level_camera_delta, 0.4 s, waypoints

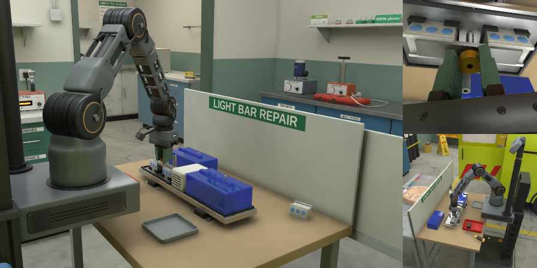R -128 413 1351, 0 100 0, -80 0 60, 23. Base. Camera 513, 0 23 97, 100 -2 0

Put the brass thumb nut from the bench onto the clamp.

R500504500500540500495 B501500499
